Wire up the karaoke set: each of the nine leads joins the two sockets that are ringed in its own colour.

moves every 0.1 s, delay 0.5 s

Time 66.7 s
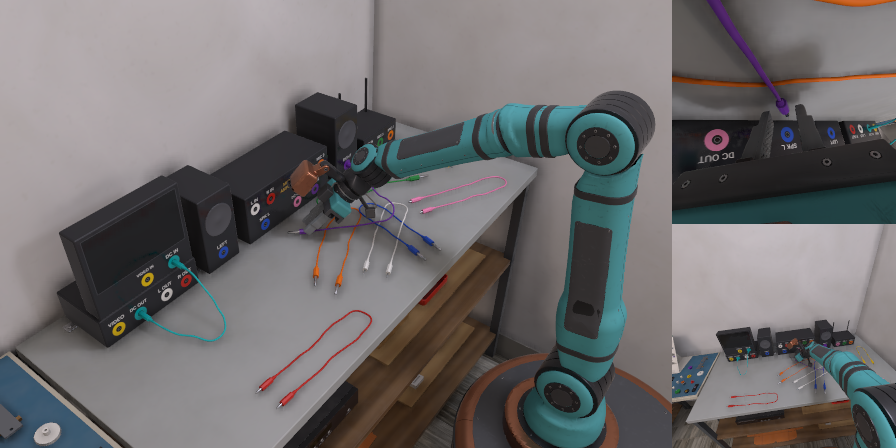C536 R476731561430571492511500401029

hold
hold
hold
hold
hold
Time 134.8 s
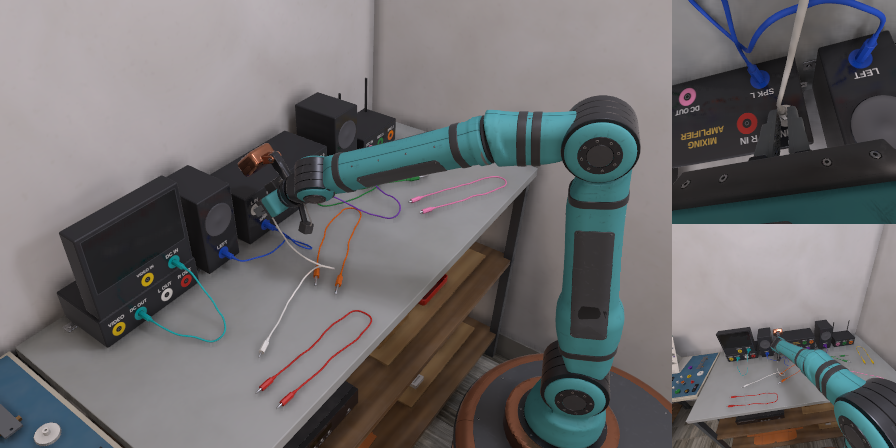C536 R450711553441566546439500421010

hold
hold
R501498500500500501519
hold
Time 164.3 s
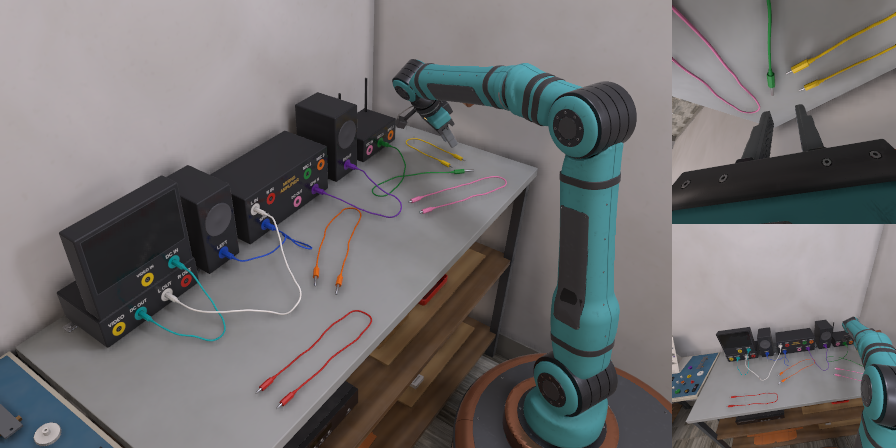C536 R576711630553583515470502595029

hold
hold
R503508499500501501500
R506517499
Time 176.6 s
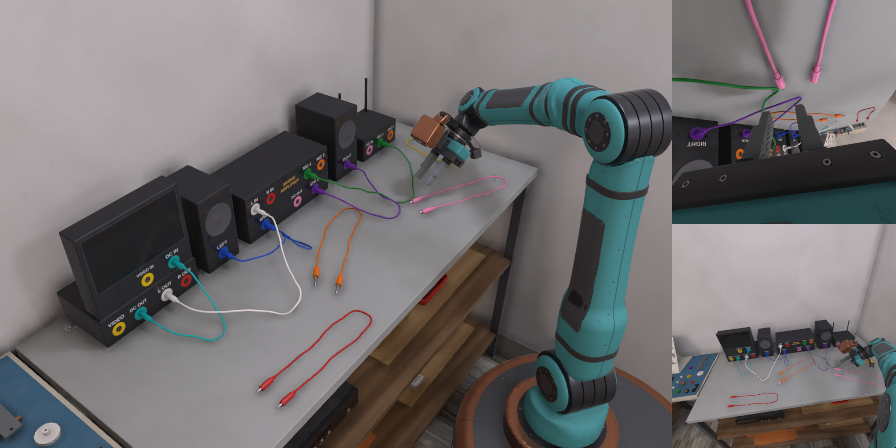C536 R551719595438570464551500414029

R500498498
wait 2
R497508496500499500500
R494518495500498499500
R492526494
R494528495500498499500
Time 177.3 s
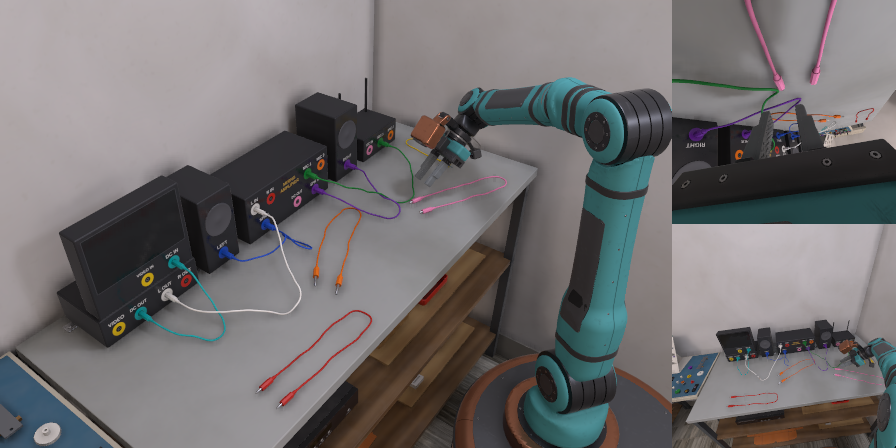C536 R551720595439570464551500414029

R497524497
R499520498
hold
R500505499
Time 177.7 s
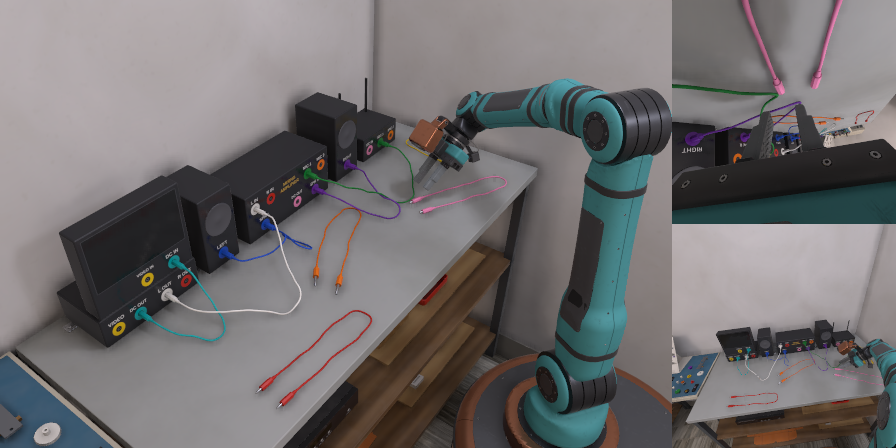C536 R550723594440570463552500415029

hold
hold
R500500499
R500500499500500500471
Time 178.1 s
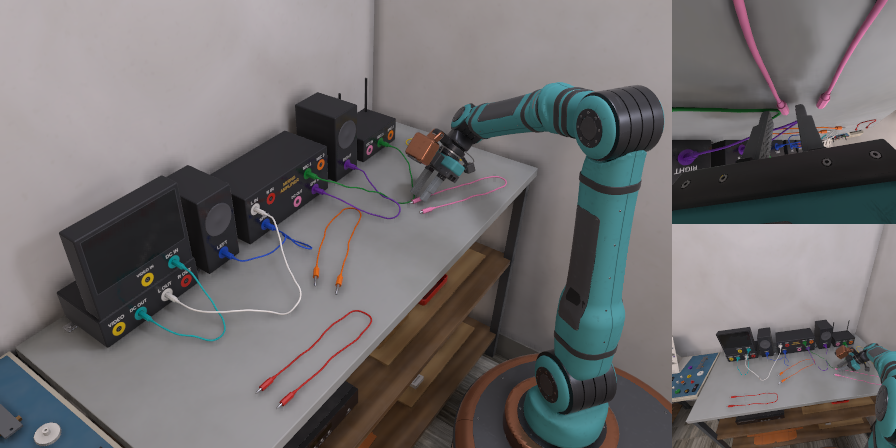C536 R549731594441571462554499416029

hold
hold
hold
hold
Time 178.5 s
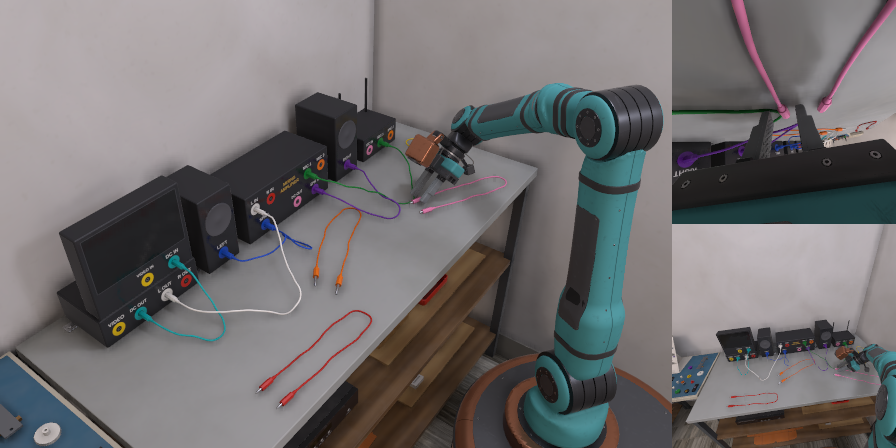C536 R549732594440571462554500416029

hold
R504487501
R509472505500502499500
R512455513500510500500
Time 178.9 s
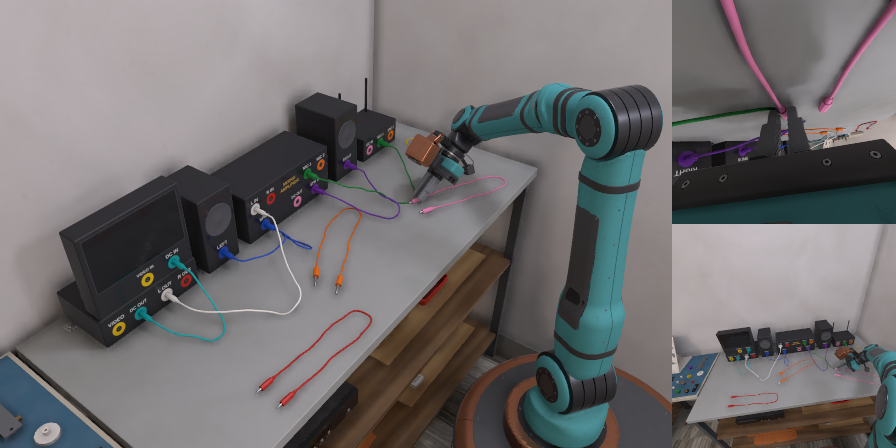C536 R549732594440570462554500416010

R512446521500520500500
R506449530500530500500
R499458537500536500500
R491472543501540500500
R484483547501541501500
R479494548501542500500
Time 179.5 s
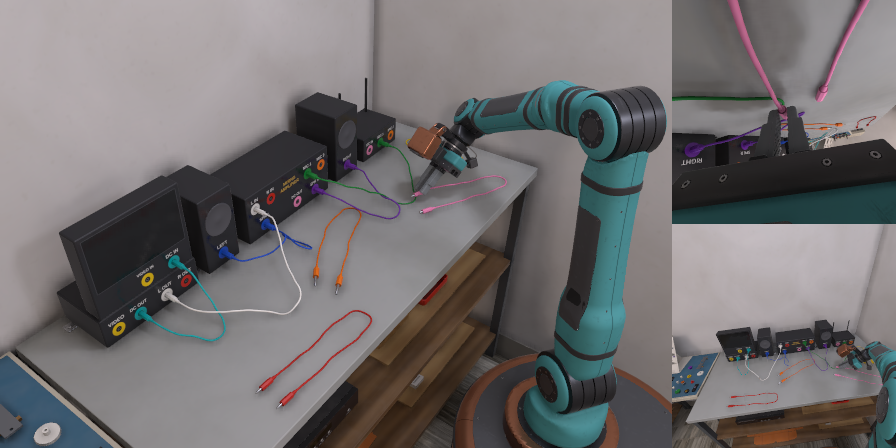C536 R551725596439571464551499414010

R476501548501542501500
R474506547501543500500
R473509546502542500500
R470512545502537500500
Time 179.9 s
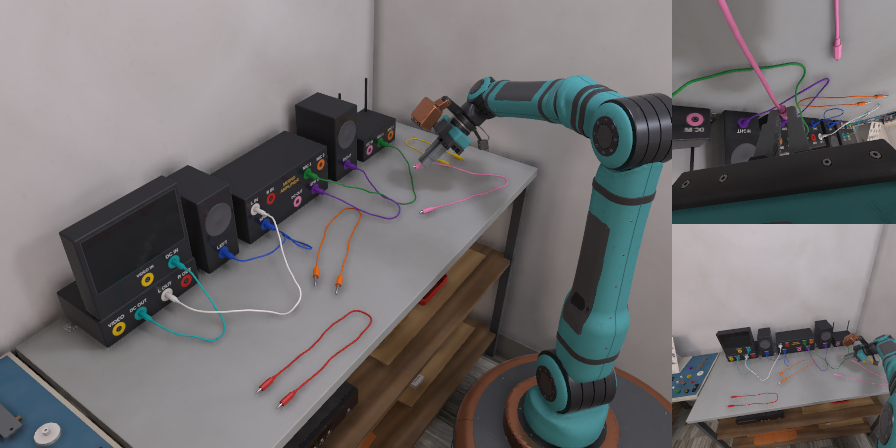C536 R552711607431571487517499402010

R469514542502530500500
R470516534501519501500
R474515525501510501500
R482511515
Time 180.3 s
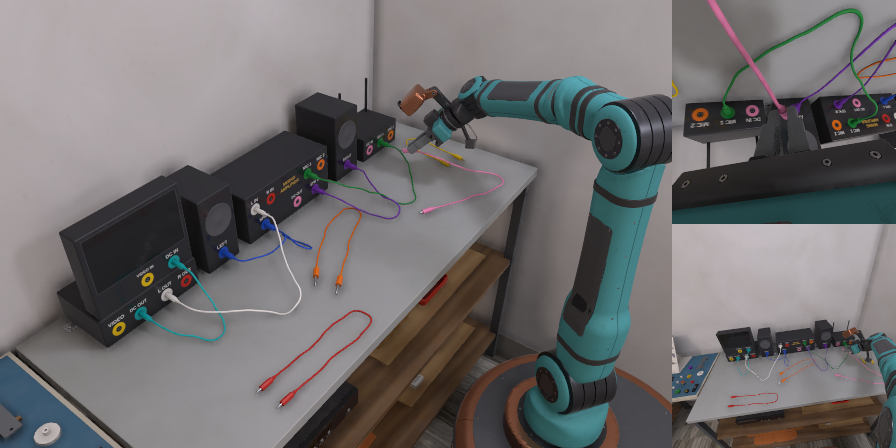C536 R544711623433571519471498404010

hold
hold
hold
hold
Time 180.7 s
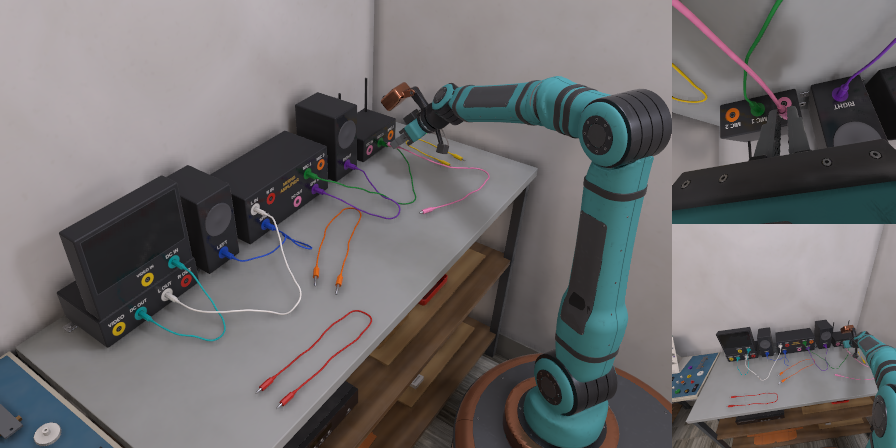C536 R535715637444571542439499421010

R499506500
R497512502500501499500
R495518504
R494518505501501499500
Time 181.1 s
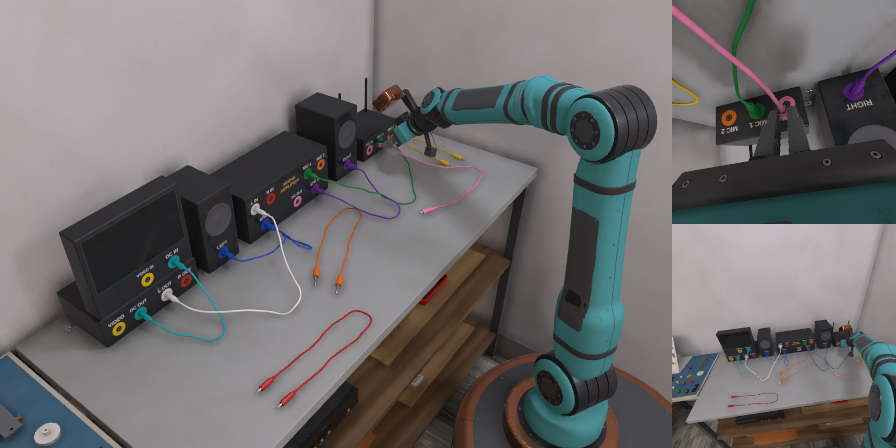C536 R531718641445571545436499423010

R493515505
R492509506
R492503506
R492500505
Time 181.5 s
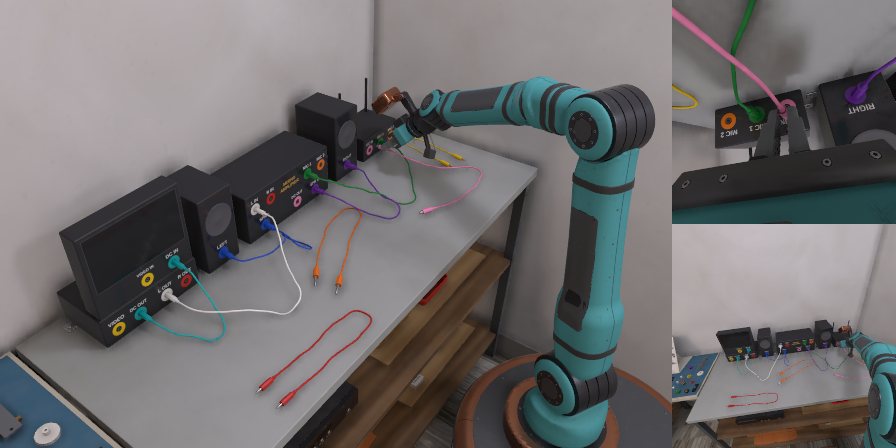C536 R530721642446571545436499423010

R493499504
R494499503
R494499503
R494499503
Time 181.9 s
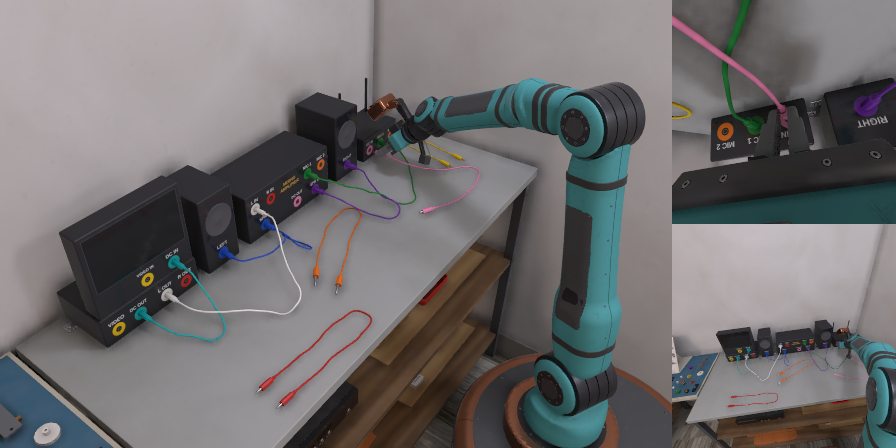C536 R528726644446571546436501424010

R494499503
R494499504
R493499504
R492499505
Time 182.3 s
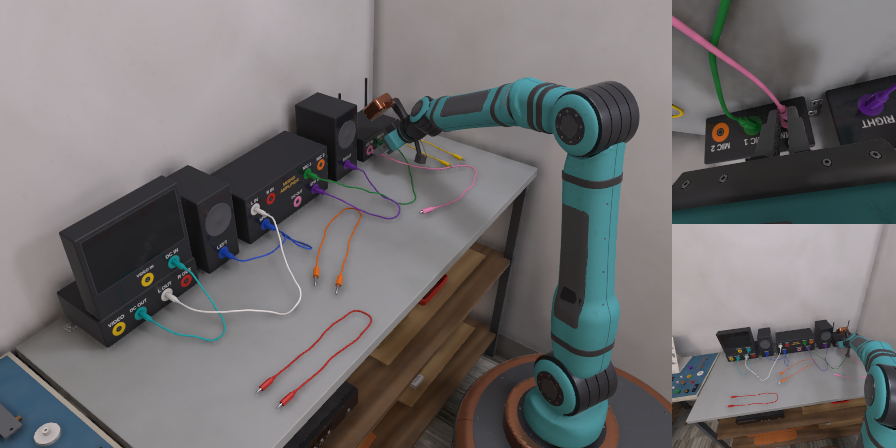C536 R525726646446571546436500424010

R492499506
R492500506
R493500505
hold
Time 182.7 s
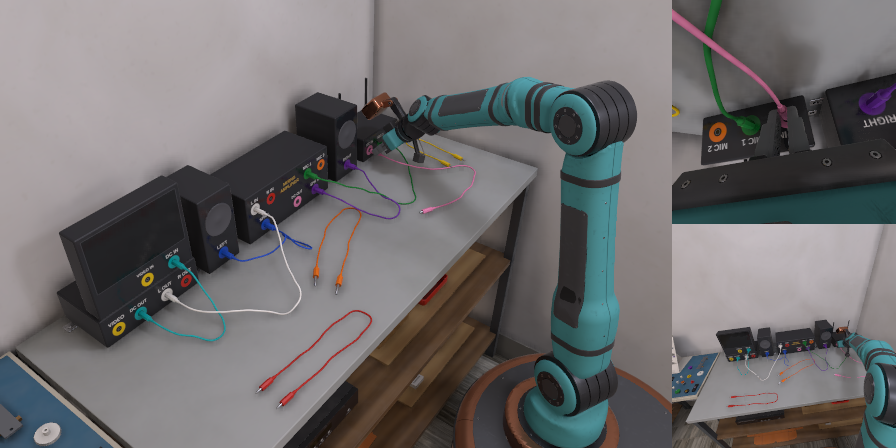C536 R524726646447572545436500423010

hold
R492500505
R491500506
hold
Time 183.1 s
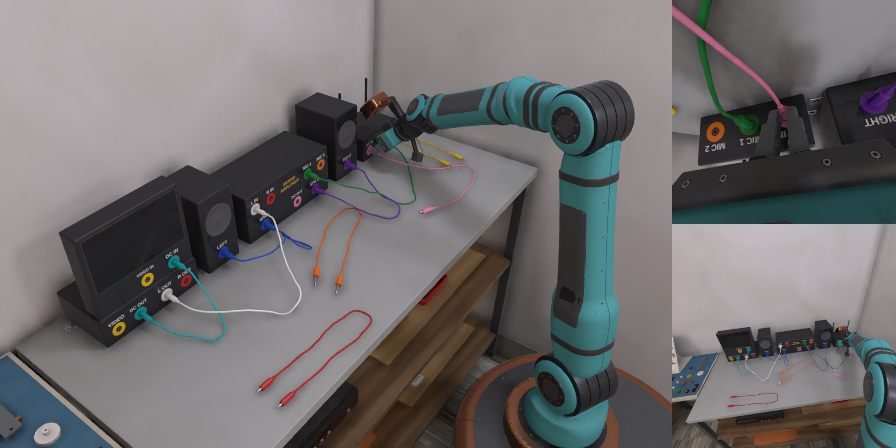C536 R523726647447572545436500423010

hold
hold
R495500504
R498499501
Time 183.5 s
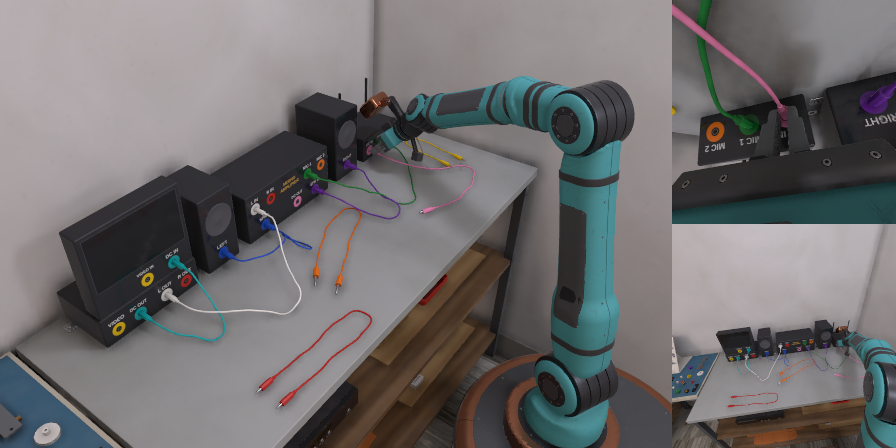C536 R523726647447573544436500423010

R500499500
R501498499
hold
hold
hold
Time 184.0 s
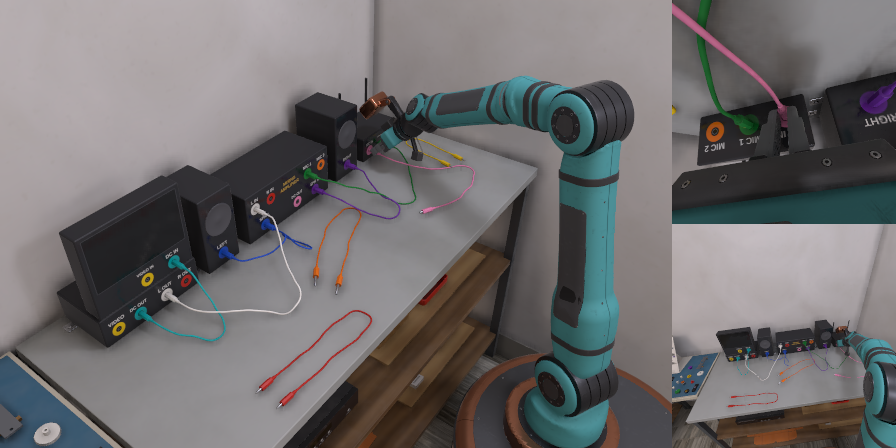C536 R523726647447573544436500423010

R500498499500500501519
hold
hold
hold
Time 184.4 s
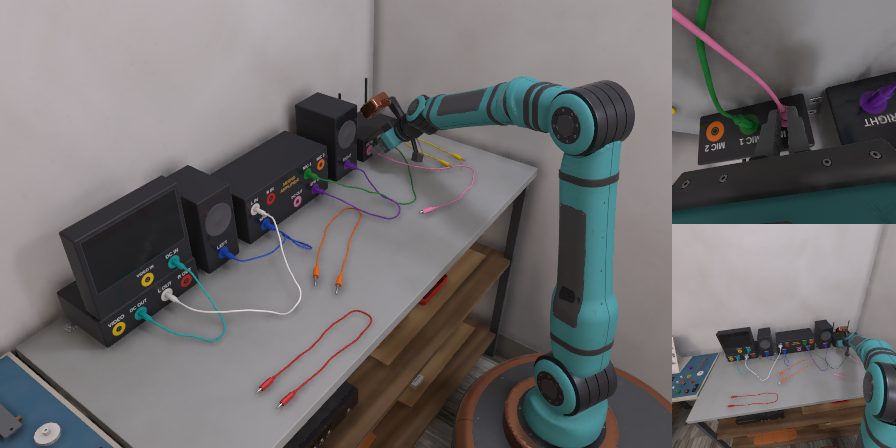C536 R523726647447571545436501423010

R503493496
R509482492
R517470481500497500500
R526462467500492500500
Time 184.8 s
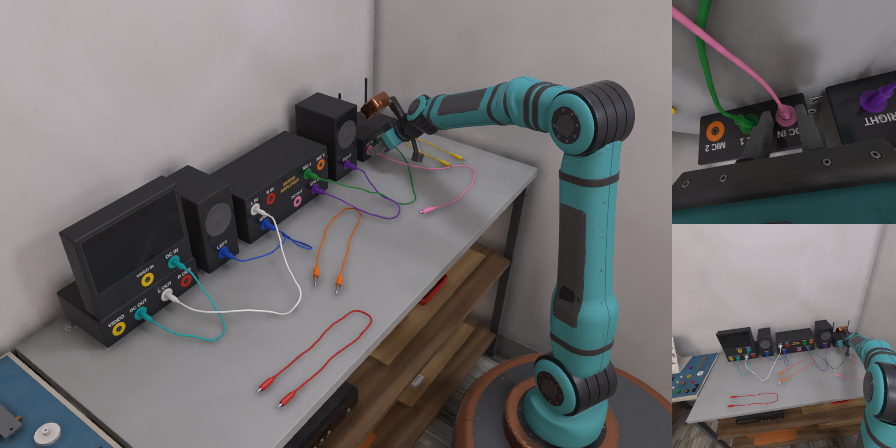C536 R523726647446571545436500423029

R531464454500483500500
R533473445500473500500
R531483440500466500500
R530492438500461501500
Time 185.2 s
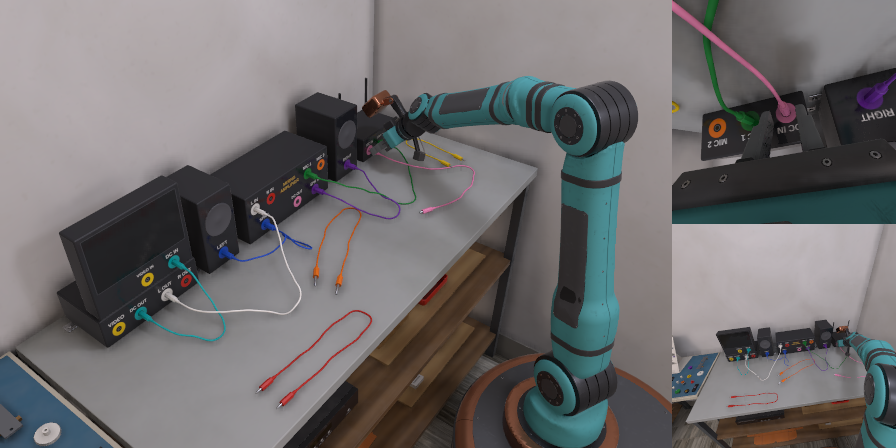C536 R525724646446571545436500423029

R529496437500460501500
R529499436499459501500
R529501435499459501500
R530502435499459501500
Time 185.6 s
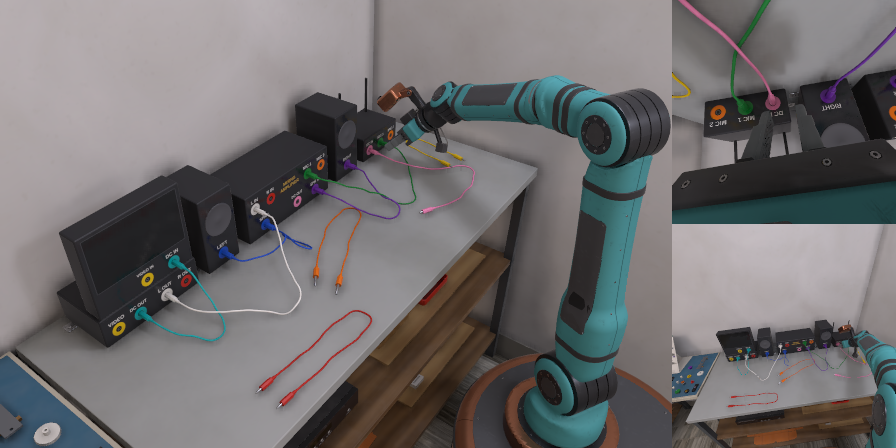C536 R535713631438571533453500412029

R529504436499462500500
R529507438499467500500
R525512446499476500500
R519518460499485500500
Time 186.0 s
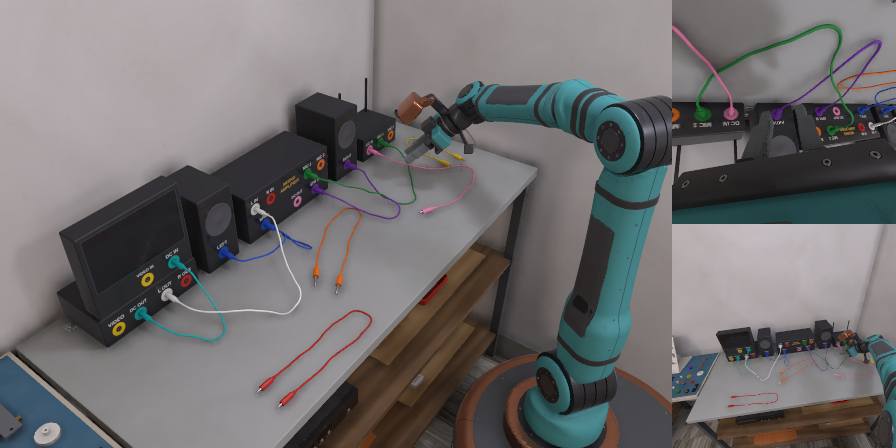C536 R544712611429571504495501400029

R512518475
R506513488
hold
hold
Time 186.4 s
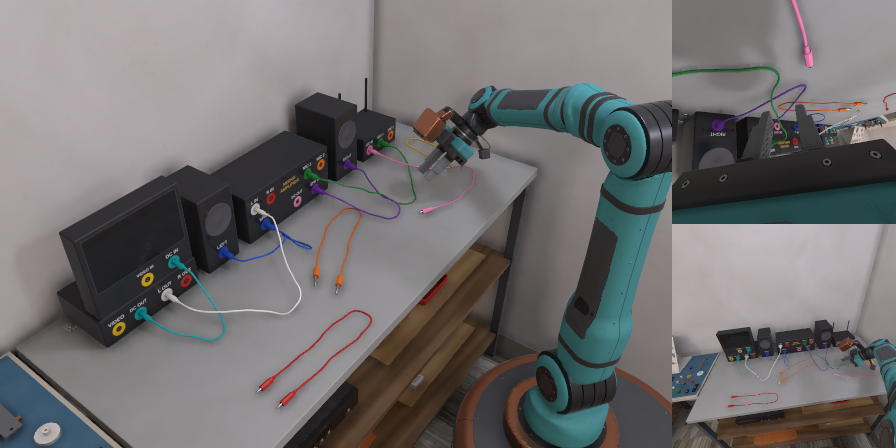C536 R553714591433570476535501406029

hold
hold
R497509498500499500500
R494518497500498499500
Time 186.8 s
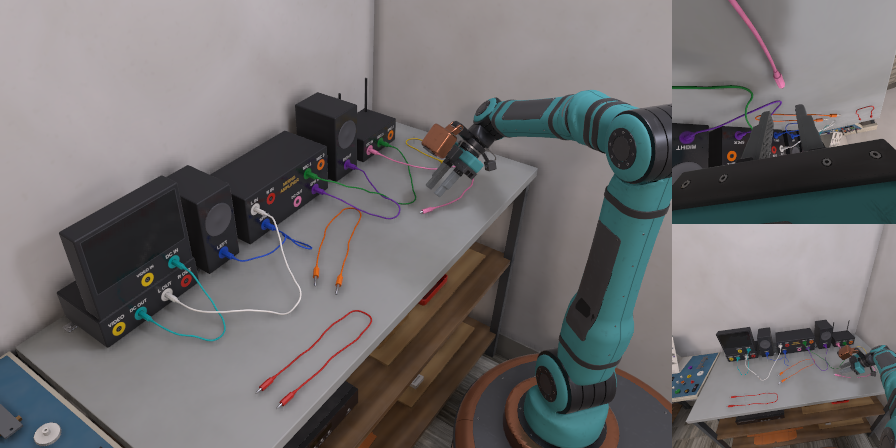C536 R557719583436570469543500410029

R493526496
R495528497
R497525497501499500500
R499519498
R500512498
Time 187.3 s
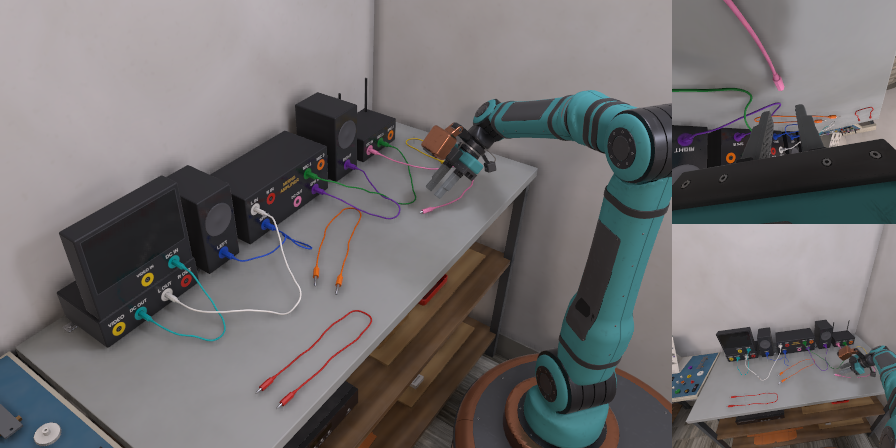C536 R556721583436570469544500410029

hold
R500501499
hold
hold
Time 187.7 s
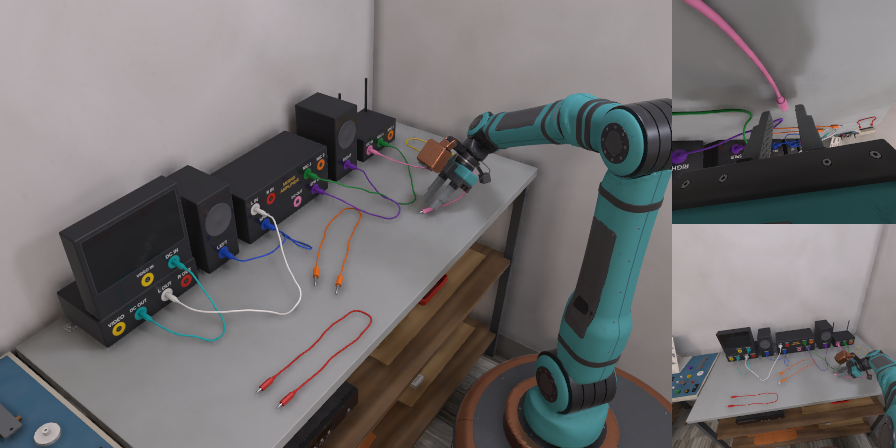C536 R555730582437571468545500411029

R500499499500500500471
hold
hold
hold
hold
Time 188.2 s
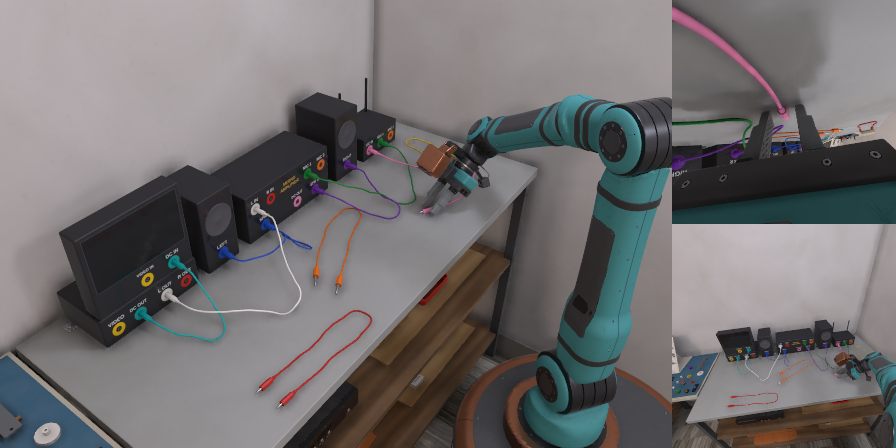C536 R555732582437571468545500411029

hold
hold
hold
R505485501
R509470504500501500500
